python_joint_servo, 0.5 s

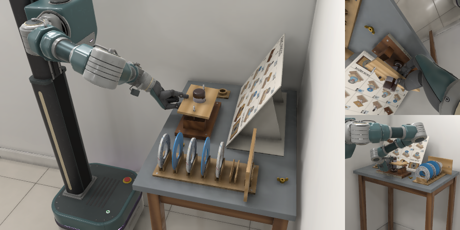R joints 90 26 -126 126 10 -74 -64, 505 7 870, 97 25 -1, -1 2 -100, 4, tips 15 34 124, 23 52 126, 6 52 124, -9 41 57, -21 38 54. Torso joints 651. Base. Camera 842 -1023 1540, -29 77 -56, 95 32 -5
arm.servo_j([1.564, 0.449, -2.207, 2.198, 0.179, -1.292, -1.123])
arm.gripper.move(0.004)
arm.move_thumb(0.015, 0.034, 0.124)
arm.move_index(0.023, 0.052, 0.126)
arm.move_middle(0.006, 0.052, 0.124)
arm.move_ring(-0.009, 0.041, 0.057)
arm.move_little(-0.021, 0.038, 0.054)
torso.move(0.651)
base.move(0.000, 0.000, 0.000)

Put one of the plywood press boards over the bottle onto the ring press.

arm.servo_j([1.464, 0.448, -2.207, 2.145, 0.075, -1.305, -1.126])
arm.gripper.move(0.000)
arm.move_thumb(0.017, 0.057, 0.115)
arm.move_index(0.020, 0.038, 0.120)
arm.move_middle(0.005, 0.043, 0.119)
arm.move_ring(-0.010, 0.041, 0.058)
arm.move_little(-0.020, 0.038, 0.054)
